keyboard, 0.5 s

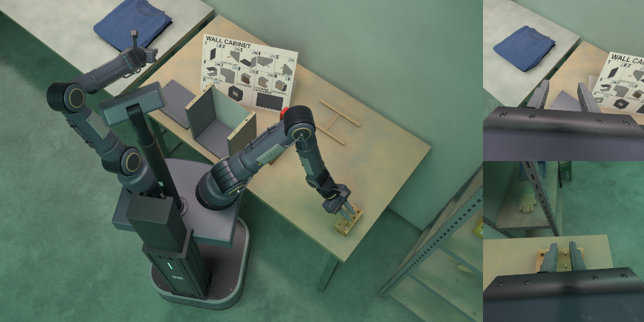R 344 1800 668, 60 69 -41, -60 4 -80, 20. L -436 1547 1283, 12 65 75, 99 0 -15, 50. Base. Camera 1924, -4 89 45, 100 4 0

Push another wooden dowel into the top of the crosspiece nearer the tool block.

R> d6 f30 s7 k1 q2 j1
